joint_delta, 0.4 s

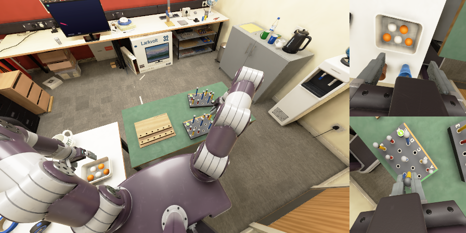R joints 52 47 18 82 26 44 -133, 376 -480 992, 16 29 -94, 87 -49 0, 17. L joints 33 32 26 104 0 19 -33, 360 383 991, 0 0 -100, 0 -100 0, 94. Torso joints 844. Base. Camera 8 -28 1707, 51 -21 -83, -38 -92 0

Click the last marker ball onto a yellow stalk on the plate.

R523678460324481528520483 B500500500
